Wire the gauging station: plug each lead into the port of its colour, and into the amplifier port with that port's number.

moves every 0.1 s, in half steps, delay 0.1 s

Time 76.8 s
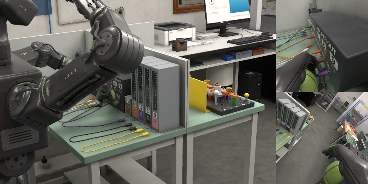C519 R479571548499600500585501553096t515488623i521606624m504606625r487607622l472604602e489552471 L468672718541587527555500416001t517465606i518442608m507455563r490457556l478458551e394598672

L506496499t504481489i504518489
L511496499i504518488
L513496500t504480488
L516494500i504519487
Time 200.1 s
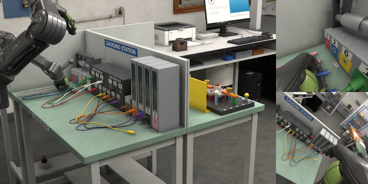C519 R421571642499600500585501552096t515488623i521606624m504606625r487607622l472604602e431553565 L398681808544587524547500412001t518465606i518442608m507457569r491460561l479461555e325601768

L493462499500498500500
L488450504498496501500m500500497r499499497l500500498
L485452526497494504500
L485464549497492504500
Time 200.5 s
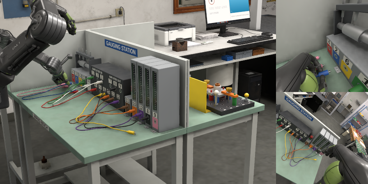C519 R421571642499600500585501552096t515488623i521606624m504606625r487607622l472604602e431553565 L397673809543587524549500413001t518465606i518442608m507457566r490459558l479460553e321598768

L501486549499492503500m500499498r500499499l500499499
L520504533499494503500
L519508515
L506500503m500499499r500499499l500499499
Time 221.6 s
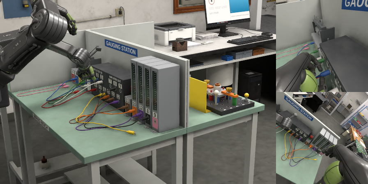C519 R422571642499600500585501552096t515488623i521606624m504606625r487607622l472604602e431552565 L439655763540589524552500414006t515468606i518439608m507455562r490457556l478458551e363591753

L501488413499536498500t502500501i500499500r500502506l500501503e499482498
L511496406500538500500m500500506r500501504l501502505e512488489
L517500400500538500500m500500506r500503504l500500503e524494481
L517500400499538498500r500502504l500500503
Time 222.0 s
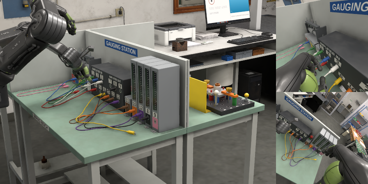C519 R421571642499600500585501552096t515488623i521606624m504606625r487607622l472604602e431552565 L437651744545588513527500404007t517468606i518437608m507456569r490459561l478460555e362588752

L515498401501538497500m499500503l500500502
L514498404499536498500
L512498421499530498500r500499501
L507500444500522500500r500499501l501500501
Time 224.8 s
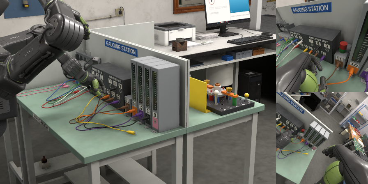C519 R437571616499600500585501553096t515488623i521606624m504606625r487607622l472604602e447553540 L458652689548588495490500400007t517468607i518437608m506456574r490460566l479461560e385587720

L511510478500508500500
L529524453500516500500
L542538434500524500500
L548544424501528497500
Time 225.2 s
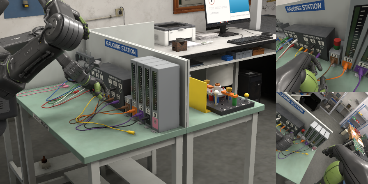C519 R437571617499600500585501553096t515488623i521606624m504606625r487607622l472604602e447552540 L462655683547588491482500402007t517468607i518437608m506456574r490460566l479461560e388589718

L550546419501528497500
L550546419499530498500
L549544422499530498500
L548542424501528497500
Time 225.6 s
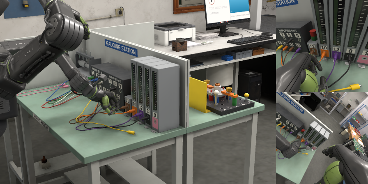C519 R437571616499600500585501553096t515488623i521606624m504606625r487607622l472604602e447552540 L473666665545587481461500408007t517468607i518437608m506456574r490460566l479461560e396596707

L538534439501522497500e519540460
L527524456499516498500e509544475
L513510477499510498500e503526489
Le501510497
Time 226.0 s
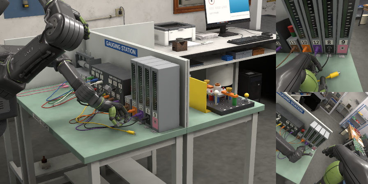C519 R437571616499600500585501553096t515488623i521606624m504606625r487607622l472604602e447552540 L481673653543587475448500414007t517468607i518437608m506456574r490460566l479461560e401605698

L498498501500500500500
hold
hold
L515508490503500496500e506522481
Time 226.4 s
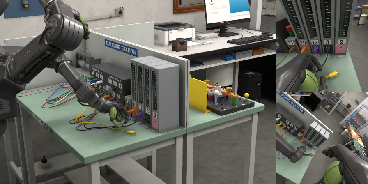C519 R437571616499600500585501553096t515488623i521606624m504606625r487607622l472604602e447552541 L481673653543587474448500415007t517468607i518437608m506456574r490460566l479461560e401606698

L530518479506498494500e511544460
L528524480508498494500e508550460
L518524488e502548470
L511524494e497542481
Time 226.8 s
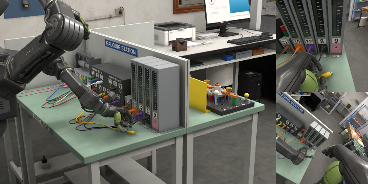C519 R437571616499600500585501553096t515488623i521606624m504606625r487607622l472604602e447552540 L486677650545587478449505414007t517468607i518437608m506456574r490460566l479461560e402613692

L504522498502500499500e495532487
L498514501
Li500501499
Lt500501500
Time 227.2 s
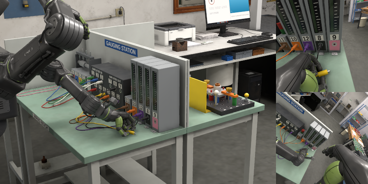C519 R437571616499600500585501553096t515488623i521606624m504606625r487607622l472604602e447552541 L488681649546587479449507414007t517468606i518437608m506456574r490460566l479461560e402619689

Lt500501500
Lt500496500i500505500
L496500500
Li500505500e496514500
L495500503t500500499i501502499
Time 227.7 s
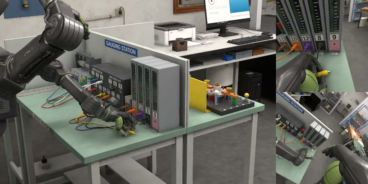C519 R437571616499600500585501553096t515488623i521606624m504606625r487607622l472604602e447552540 L488681649546587479449507414003t518466606i518440608m506456574r490460566l479461560e402619689

Lt500495497i501507496m500500498r500500498l500499498
L496492500t501489494i502512493m500500497r500500497l501500497
L496478500500498500500t501491496i502509495m500500497r500500497l501500497e497504504
L488460502499492498500t500495498i501505498m500500497r500500497l501499497e496504509
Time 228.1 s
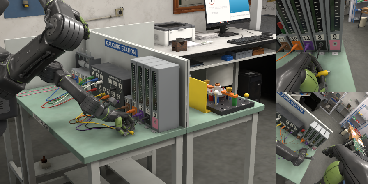C519 R437571616499600500585501553096t515488623i521606624m504606625r487607622l472604602e447552540 L488681649545587479449506414001t518465606i518442607m506456572r490460564l479461558e401621690

L472450508497486499500m500500497r500500497l501500497e495494516
L452456528498482501500m500500497r500500497l500500498e486490537
L430470551498480501500t501494497i501507497m500500497r500500497l500500498e480480556
L418480562498478501500t501492496i502508496m500500497r500500497l500500498e476472565
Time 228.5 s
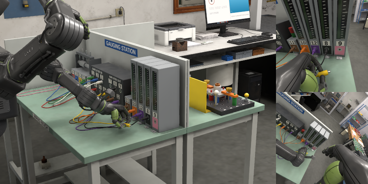C519 R437571616499600500585501553096t515488623i521606624m504606625r487607622l472604602e447552540 L482673652547586483457506410002t518465606i519442608m506456568r490460561l479461555e399620695

L417480565498478501500t501491495i502509495m500500497l500499498e473476560
L417480565498478501500t501489494i502510494m501500497r500499498l500499498e468480558
L419480564498478501500t501488493i501512493m500499498e468466555
L419482564498478501500r499499499l500499499e471452552
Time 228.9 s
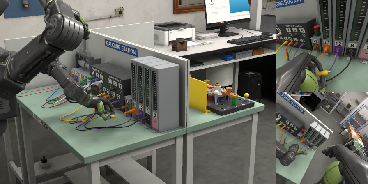C519 R437571617499600500585501553096t515488623i521606624m504606625r487607622l472604602e447552540 L465668666549586490472504404001t518465606i520442608m506456564r491460558l479460552e393615709

L417482565498478501500t501487493i502513493r499499499e470440550
L417482565499478503500r499498499e471436543
L418480567499478503500e467432540
Re499500498 L416482568498476501500e463432538
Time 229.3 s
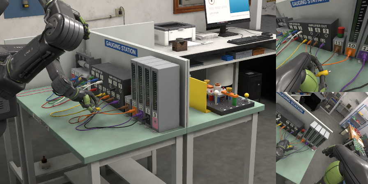C519 R437571616499600500585501553096t515488623i521606624m504606625r487607622l472604602e447552540 L448664680550586496487503401002t518465606i520442608m506455563r490459556l478459551e386604719

L415482566498476501500e458440536
L417482565499478503500
L423482559499480503500
L439488546498484501500
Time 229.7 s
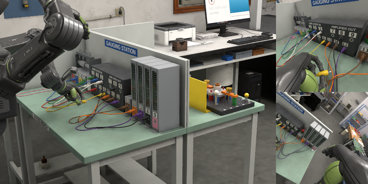C519 R437571616499600500585501553096t515488623i521606624m504606625r487607622l472604602e447552540 L432661692550587503502503400002t518465606i521442608m506455563r490458556l478459551e377592728

L460490531498488501500t501491495i499510494r500499499
L479494516t502492496i499508495
Lt501494497i499506496m500500499
hold
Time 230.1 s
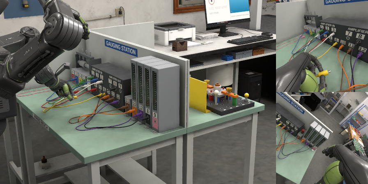C519 R437571617499600500585501553096t515488623i521606624m504606625r487607622l472604602e447552540 L421659701549587507512502401002t518465606i519442608m506455563r490457556l478459551e368591733

Li501506497
hold
B500503500
B500513500
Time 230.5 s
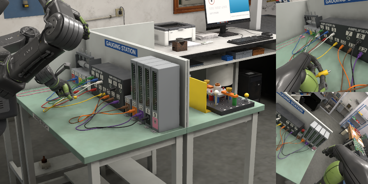C519 R437571617499600500585501553096t515488623i521606624m504606625r487607622l472604602e447552540 L421659701548587507512502401002t518465606i519442608m506455562r490457556l478459551e368591733

B500527500
B500538500
B500541500
B500535500
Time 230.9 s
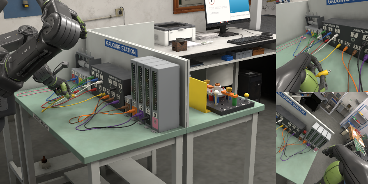C519 R432571624499600501585501553096t515488623i521606624m504606625r487607622l472604602e441551549 L416659709548587508512502401002t518465606i519442608m506455562r490457556l478459551e362591742

B500519500
hold
hold
hold
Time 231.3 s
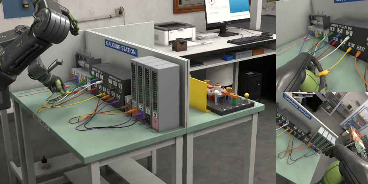C519 R425570635499600499585501553096t515488623i521606624m504606625r487607622l472604602e436553556 L410659719549587507512501401002t518465606i519442608m506455562r490457556l478459551e358591749

hold
hold
hold
hold
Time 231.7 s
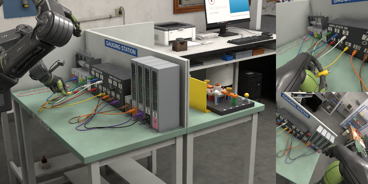C519 R427571632499600500585501553096t515488623i521606624m504606625r487607622l472604602e437552556 L411659717548587508512502401002t518465606i519442608m506455562r490457556l478459551e358591749

hold
hold
hold
hold
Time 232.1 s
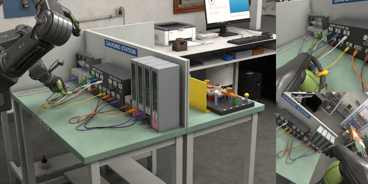C519 R427571633499600500585501553096t515488623i521606624m504606625r487607622l472604602e437552556 L411659718548587507512502401002t518465606i519442608m506455562r490457556l478459551e358591749

L494498506
L482498526500496500500
L467496549500492500500
L454494570500490500500
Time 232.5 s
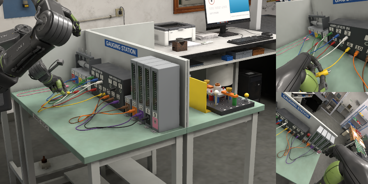C519 R427571633499600500585501553096t515488623i521606624m504606625r487607622l472604602e437552556 L410659720548587508513502401002t518465606i519442608m506455562r490457556l478459551e356591750

L445496584498488501500
L446496590498488501500
L453496595500488500500
L463498599500486500500
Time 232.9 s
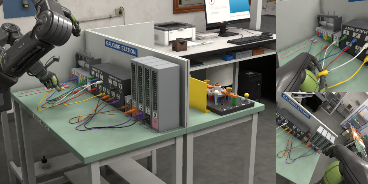C519 R427571633499600500585501553096t515488623i521606624m504606625r487607622l472604602e437552556 L399658737547588511521501402002t518465606i519442608m506455562r490457556l478459551e335589757

L471498599500486500500
L476498599500488500500e429498499
L477496601500488500500
L479496600500486500500i501507496m500500501
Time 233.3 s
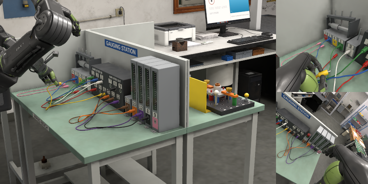C519 R427571633499600500585501553096t515488623i521606624m504606625r487607622l472604602e437552556 L393658759546588515531500405002t518465606i519442608m506455562r490457556l478459551e316589759

L480500599501486502500t500492496i501508495e458516498
L490506600501488502500t500491496i501509495
L504514600500486500500t500490495i502510494
L525524593500486500500t501488494i503512493
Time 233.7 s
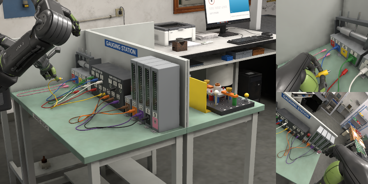C519 R426571633499600500585501553096t515488623i521606624m504606625r487607622l472604602e437552556 L389659782543588519540500408002t518465606i518442608m506455563r490457556l478459551e308592758

L540534583500486500500t501487493i503513492
L549538574500488500500
L551538561500490500500
L546532543500492500500
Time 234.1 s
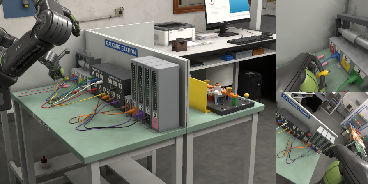C519 R426571633499600500585501553096t515488623i521606624m504606625r487607622l472604602e437552556 L395665799542588522548500412001t517465606i520442608m506455563r490457556l478459551e320594759

L539524527502492499500
L524510510
L509502500t501489495i502511494
Lt501493497i501507496m500500499
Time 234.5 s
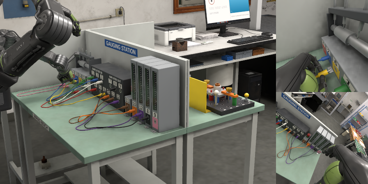C519 R427571633499600500585501553096t515488623i521606624m504606625r487607622l472604602e437552556 L404673809540588524553499415001t518465606i518442608m506455563r490457556l478459551e332597758

Lt501495498i501506497
hold
hold
hold
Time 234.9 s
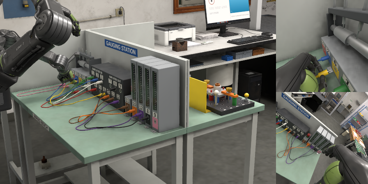C519 R426571633499600500585501553096t515488623i521606624m504606625r487607622l472604602e437552556 L404673809540588525553499415002t518465606i518442608m506455562r490457556l478459551e332598758

L500496496
hold
hold
hold
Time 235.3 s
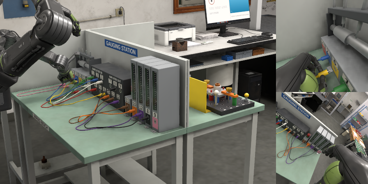C519 R427571633499600500585501553096t515488623i521606624m504606625r487607622l472604602e437552556 L405673808540588525553500415002t518465606i518442608m506455562r490457556l478459551e332598758

L506496506496502509500
L514494513491502516500
Re500502500 L517492511493502513500e539492493
L515494508497502506500
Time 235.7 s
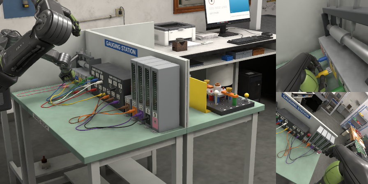C519 R426571633499600500585501553096t515488623i521606624m504606625r487607622l472604602e437552556 L406672810535591521552500415002t518465606i518442608m506455562r490457556l478459551e336597758

L512494505499500503500
L508496502
Lt501493497i502507496m500500501
L504498500t501492496i502509495
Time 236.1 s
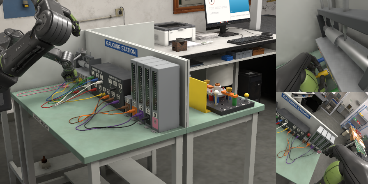C519 R426571633499600500585501553096t515488623i521606624m504606625r487607622l472604602e436552556 L408672811532593520552500415002t517465606i518442608m506455562r490457556l478459551e340597757

Lt501490495i502510494
Lt502489494i502511493
Lt502488494i502512493
L504496498t502484491i502516490
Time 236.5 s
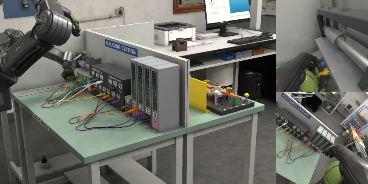C519 R426571633499600500585501553096t515488623i521606624m504606625r487607622l472604602e437552556 L408672811532593520552500415002t517465606i519442608m506455563r490457556l478459551e340597757

L507496496t503481489i502518487
L509494495
L512494496i504519487
L512494498i504519487
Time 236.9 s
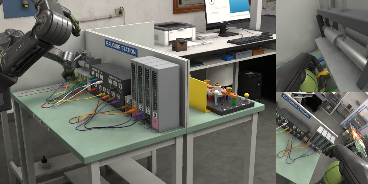C519 R426571633499600500585501553096t515488623i521606624m504606625r487607622l472604602e437552556 L409672811532593520552500415001t517465606i518442608m506455563r490457556l478459551e341597756

L515496499
L518496500
L518494500
L518494500
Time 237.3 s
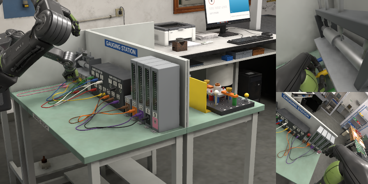C519 R426571633499600500585501553096t515488623i521606624m504606625r487607622l472604602e437552556 L410672811532593520553500415001t517464606i518442608m506455563r490457556l478459551e342597756

L518494500
L521494500
hold
hold
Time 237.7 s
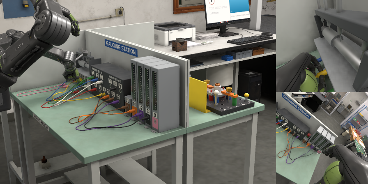C519 R426570633499600500585501553096t515488623i521606624m504606625r487607622l472604602e437552556 L410672812531593520553500415001t516464606i518442608m506455563r490457556l478459551e343598756

L509496500500502500500t504483490i504518489
L499498498500500500500t502492496i502509496
L499498498t500501500i500499500
L499496498t500503501i500497500
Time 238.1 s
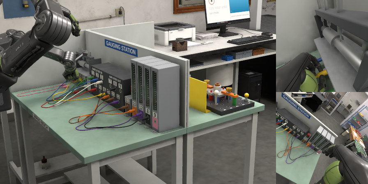C519 R426571633499600500585501553096t515488623i521606624m504606625r487607622l472604602e436552556 L410672811531593520553500415001t517464606i519442608m506455563r490457556l478459551e343597756

L494488492t499504502i499496500
L479478486t500503501
L458472481503498496500t500500499
L441472479503498494500t501500499m500501505r500502504l500500503
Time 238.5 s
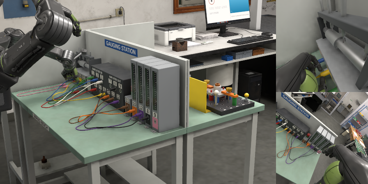C519 R427571633499600500585501553096t515488623i521606624m504606625r487607622l472604602e437552556 L407669810532593520553500415007t516468607i518438608m506455563r490457556l478459551e340596757

L429482481503498494500m500502507r500501504l500501503
L424492486503498494500m500501507r500502507l501502506
L435498489503498494500m500500506l500501503
L455500492503498496500m500499503r500500503l500500503
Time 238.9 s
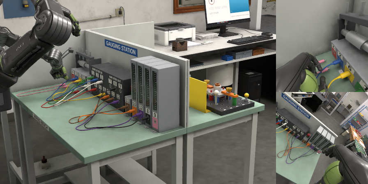C519 R426571633499600500585501553096t515488623i521606624m504606625r487607622l472604602e436552556 L392666807536590524555500416006t517468606i518437608m506457570r490459562l478460556e323593759

L478500496501498497500m500500502r500500502l500500502
L494498497m500500502r500500502
Lr500500502
Ll501500501
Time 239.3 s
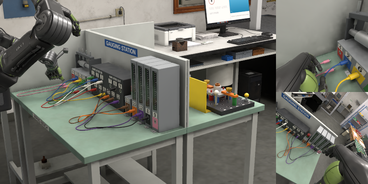C519 R427571633499600500585501553096t515488623i521606624m504606625r487607622l472604602e437552556 L388666806537589525555500417006t517468606i518437608m506457573r490460565l478460558e316594759

L497496499r500500501
hold
L495496503l500501501 B500498500
L494498506 B500495500
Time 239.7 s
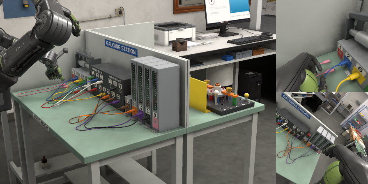C519 R426571633499600500585501553096t515488623i521606624m504606625r487607622l472604602e437552556 L388666807537590524555500417006t517468606i518437608m506457574r490459566l479460559e316594759

L493496508 B500493500
L493496508 B500492500
L490496515 B500490500
L487498518 B500488500
